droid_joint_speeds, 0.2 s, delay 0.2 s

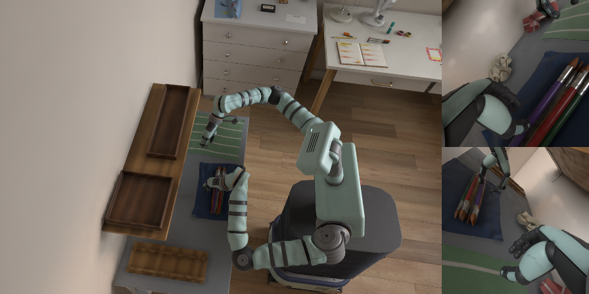R joints 83 72 -43 93 122 -76 1, 632 -213 866, 4 6 -100, 54 84 7, 25, tips 13 21 104, 18 58 105, 4 58 106. L joints 89 34 -46 108 87 -126 109, 578 6 843, 1 0 -100, -99 16 -1, 25, tips 13 -21 104, 17 -58 105, 3 -58 105. Torso joints 85. Base. Camera 523 628 2111, 3 -55 -83, -99 -12 4

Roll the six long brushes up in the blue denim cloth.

[0.07, -0.20, -0.02, -0.17, 0.16, -0.19, -0.27, 0.69, 0.000, 0.000, 0.000, 0.000, 0.000, 0.000, 0.000, 0.000, 0.000, -0.26, 0.08, 0.39, -0.02, -0.04, 0.44, -1.19, 0.68, 0.000, 0.000, 0.000, 0.000, 0.000, 0.000, 0.000, 0.000, 0.000, 0.001, 0.000, 0.000, 0.00]
